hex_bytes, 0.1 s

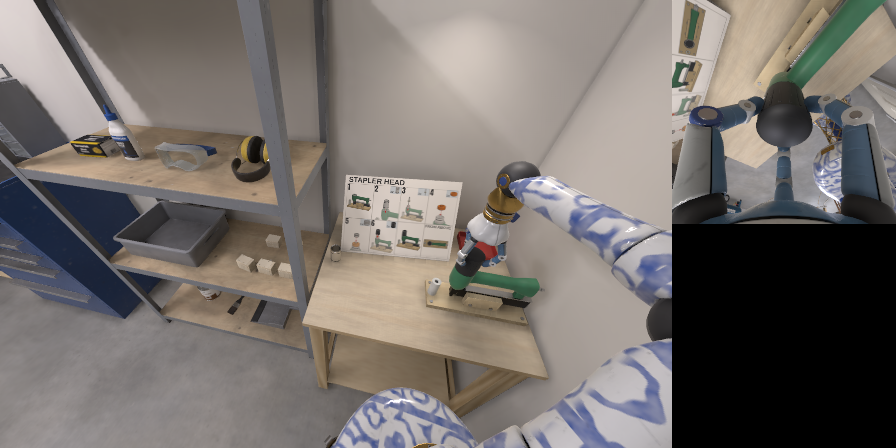R 380 519 437, 0 100 0, -6 0 -100, 51, tips 0 -33 146, 29 17 146, -29 17 146. Head 18 42. Camera 732, 0 67 74, 100 0 0

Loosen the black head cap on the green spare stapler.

8008008007F27FE7FBBE6800800800800800800800800800800800
